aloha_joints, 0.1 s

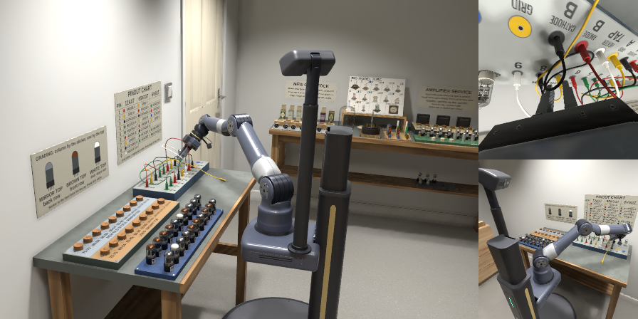R joints 47 62 32 40 83 -89, 614 -378 99, 51 40 -76, -62 79 1, 19. Torso joints 378. Base. Camera -168 1675 767, 21 -93 -29, -97 -23 3
[0.815, 1.090, 0.565, 0.706, 1.451, -1.550, 0.17, 0.378, 0.000, 0.000, 0.000]

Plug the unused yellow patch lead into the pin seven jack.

[0.826, 1.029, 0.569, 0.593, 1.513, -1.455, 0.20, 0.378, 0.000, 0.000, 0.000]
